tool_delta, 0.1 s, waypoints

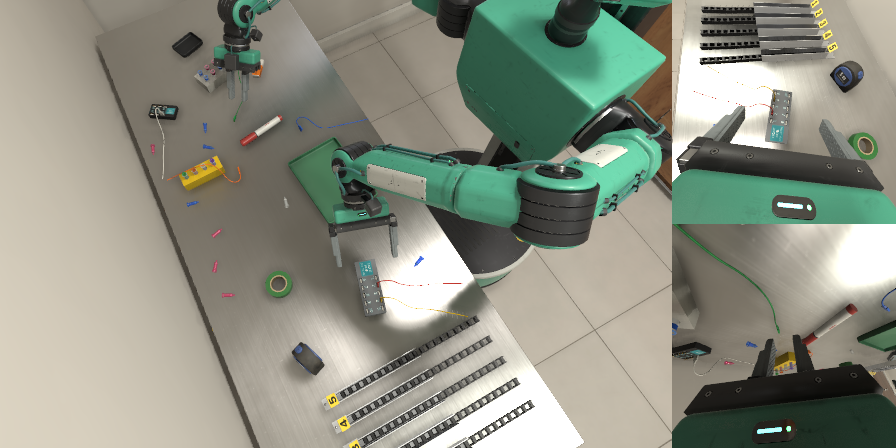R -304 928 752, -14 82 -56, 97 0 -25, 26. L 30 870 273, 12 71 -70, -99 0 -17, 110. Base. Camera 988, -4 93 37, 100 4 0

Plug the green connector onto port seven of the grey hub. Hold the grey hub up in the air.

R499497508500501498490 L493500507500500500460
